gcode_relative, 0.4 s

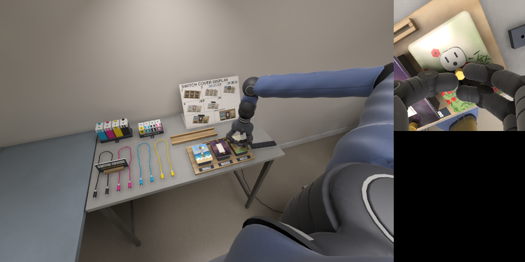R 551 -598 921, 0 0 -100, -72 -69 -1, 1, tips 0 -13 158, 15 14 160, -15 7 158. Base. Head -32 43. Camera 125 -54 1637, 62 -38 -69, -53 -85 0

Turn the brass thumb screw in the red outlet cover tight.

G91 G1 X5.3 Y1.5 Z0.1 A0.1 B0.2 C-41.2 S0.0
M100 (thumb) 0.0 1.9 -0.8
M100 (index) 0.0 -1.5 -1.7
M100 (middle) 0.0 -1.9 -1.2
